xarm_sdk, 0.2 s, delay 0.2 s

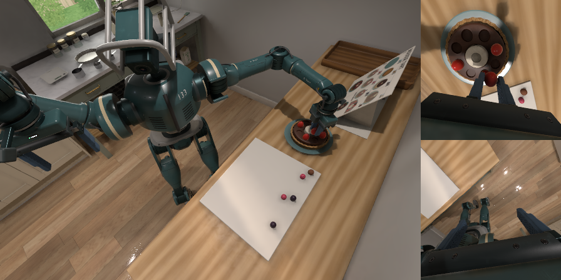R 311 -277 469, 0 0 -100, 0 -100 0, 110. L 350 567 117, 0 0 -100, 98 -18 0, 28. Base. Camera 698 -22 833, -58 16 -80, 40 91 -11
right.set_servo_cartesian([310.7, -276.8, 469.4, -179.9, 0.0, 0.0])
right.set_gripper_position(850)
left.set_servo_cartesian([349.7, 567.4, 116.6, 179.8, -0.1, 79.5])
left.set_gripper_position(215)
base.move(0.0, 0.0, 0.0)

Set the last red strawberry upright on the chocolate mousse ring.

right.set_servo_cartesian([310.8, -276.9, 469.4, -180.0, 0.0, 0.0])
left.set_servo_cartesian([297.1, 639.0, 112.6, 180.2, 0.0, 82.4])
left.set_gripper_position(201)
base.move(-0.1, 0.1, 0.0)
